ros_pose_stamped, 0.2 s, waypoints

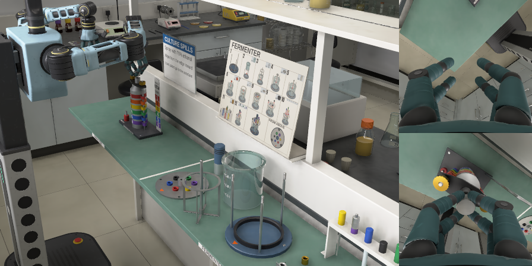R 477 62 277, 0 0 -100, 50 -87 0, 4, tips 19 -9 131, 19 11 130, -19 11 130, -19 -10 130. L 357 314 310, -1 0 -100, -74 -67 0, 36, tips 18 26 131, 19 -26 131, -19 -25 131, -19 25 131. Base. Camera -371 -1920 925, 47 79 -41, 86 -51 0
right_pose: {position: {x: 0.4772, y: 0.0621, z: 0.2774}, orientation: {x: -0.966, y: -0.258, z: 0.000, w: 0.001}}
right_gripper: {position: 0.0037}
right_thumb: {thumb_x: 0.0191, thumb_y: -0.0087, thumb_z: 0.1305}
right_index: {index_x: 0.0186, index_y: 0.0112, index_z: 0.1300}
right_middle: {middle_x: -0.0186, middle_y: 0.0107, middle_z: 0.1302}
right_ring: {ring_x: -0.0186, ring_y: -0.0101, ring_z: 0.1303}
left_pose: {position: {x: 0.3567, y: 0.3143, z: 0.3098}, orientation: {x: -0.914, y: 0.406, z: 0.006, w: 0.000}}
left_gripper: {position: 0.0357}
left_thumb: {thumb_x: 0.0185, thumb_y: 0.0258, thumb_z: 0.1311}
left_index: {index_x: 0.0186, index_y: -0.0261, index_z: 0.1314}
left_middle: {middle_x: -0.0186, middle_y: -0.0253, middle_z: 0.1308}
left_ring: {ring_x: -0.0186, ring_y: 0.0254, ring_z: 0.1311}
base: {forward: 0.0000, left: 0.0000, turn_left: 0.000}

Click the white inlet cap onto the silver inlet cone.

right_pose: {position: {x: 0.4805, y: 0.0642, z: 0.2577}, orientation: {x: -0.966, y: -0.258, z: -0.001, w: -0.001}}
right_gripper: {position: 0.0000}
right_thumb: {thumb_x: 0.0189, thumb_y: -0.0034, thumb_z: 0.1286}
right_index: {index_x: 0.0186, index_y: 0.0037, index_z: 0.1272}
right_middle: {middle_x: -0.0186, middle_y: 0.0027, middle_z: 0.1273}
right_ring: {ring_x: -0.0186, ring_y: -0.0032, ring_z: 0.1274}
left_pose: {position: {x: 0.3569, y: 0.3146, z: 0.3098}, orientation: {x: -0.914, y: 0.406, z: 0.006, w: 0.000}}
left_gripper: {position: 0.0367}
left_index: {index_x: 0.0186, index_y: -0.0266, index_z: 0.1314}
left_middle: {middle_x: -0.0186, middle_y: -0.0256, middle_z: 0.1309}
left_ring: {ring_x: -0.0186, ring_y: 0.0257, ring_z: 0.1311}
base: {forward: -0.0003, left: 0.0000, turn_left: 0.000}
